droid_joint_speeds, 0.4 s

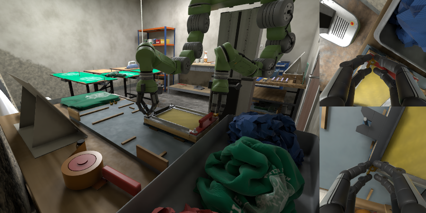R joints -4 21 29 60 125 141 16, 590 -159 92, 0 0 -100, -39 92 0, 2, tips 18 -9 147, 18 9 146, -18 10 147, -18 -9 147. L joints -20 -41 75 77 129 133 1, 399 91 92, 10 0 -99, 86 51 9, 3, tips 18 9 146, 18 -9 147, -18 -9 147, -18 9 147. Torso joints 750. Base. Camera 1073 334 356, -71 -62 -33, -65 76 -1

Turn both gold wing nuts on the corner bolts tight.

[0.00, 0.03, -0.07, 0.10, -0.10, 0.13, -0.04, 0.97, 0.000, 0.000, 0.000, 0.000, 0.001, 0.002, 0.000, 0.000, 0.000, 0.000, 0.000, 0.000, -0.01, -0.10, 0.18, -0.08, 0.00, 0.00, -0.08, 0.96, 0.000, 0.000, 0.000, 0.000, 0.000, 0.000, 0.000, 0.000, 0.000, 0.000, 0.000, 0.000, 0.000, 0.000, 0.000, 0.000]
